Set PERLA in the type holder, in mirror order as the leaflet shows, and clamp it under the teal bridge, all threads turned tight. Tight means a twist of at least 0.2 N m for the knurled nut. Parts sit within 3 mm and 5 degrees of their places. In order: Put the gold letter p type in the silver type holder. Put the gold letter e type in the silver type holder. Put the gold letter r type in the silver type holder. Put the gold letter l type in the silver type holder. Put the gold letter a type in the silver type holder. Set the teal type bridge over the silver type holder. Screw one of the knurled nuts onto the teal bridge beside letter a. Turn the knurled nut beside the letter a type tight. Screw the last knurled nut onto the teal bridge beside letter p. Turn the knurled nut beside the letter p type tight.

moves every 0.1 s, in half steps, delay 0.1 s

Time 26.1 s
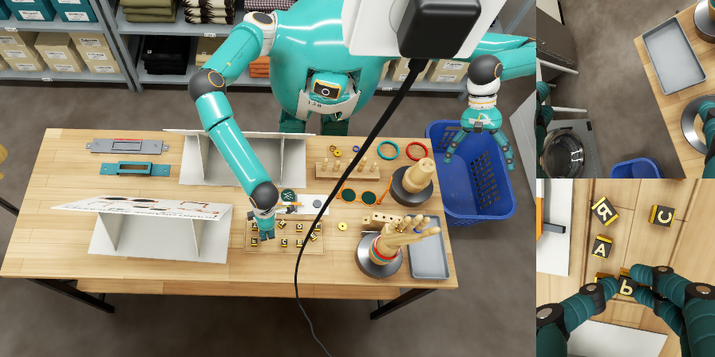C563 R503777354500600500524500403011t500485645i512512646m488514647e467696414 L642726382517577438418546534126t500575645i512426647m488426647e689708458

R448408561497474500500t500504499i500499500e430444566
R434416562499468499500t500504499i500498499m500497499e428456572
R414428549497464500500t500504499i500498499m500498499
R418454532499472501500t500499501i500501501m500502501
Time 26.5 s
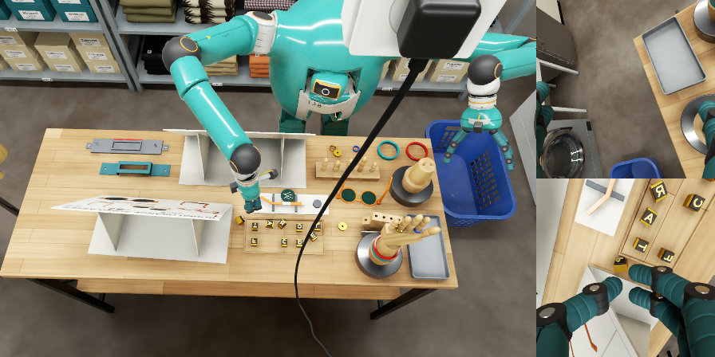C563 R490758367501600497544497410004t500489644i512510645m488510645e452684428 L642726382517577438418546534126t500575645i512426647m488426647e689708458

R457484515501486501500t500501500i500499500m500499500
Rt500497501i500502501m500502501
Rt500498501i500501501m500502501
R503502500499502501500t500492501i500507501m500508501
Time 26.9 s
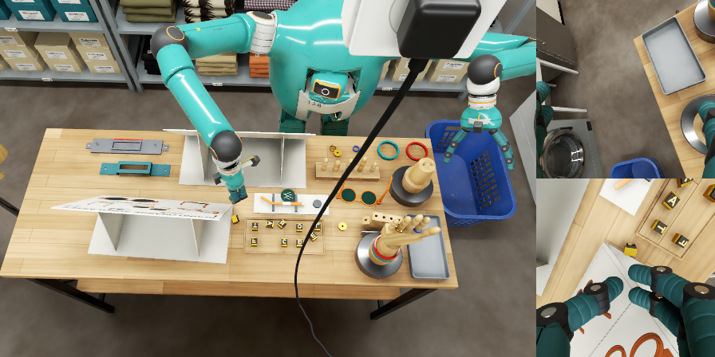C563 R481754370500600497553497415005t500489645i512511646m488510646e444683436 L642726382517577438418546534126t500575645i512426647m488426647e689708458

R506512500497506503500t500488501i500512501m500512501
R512522495496512510500
R519534493493520520500i500507500m500507500
R522540493489530528500
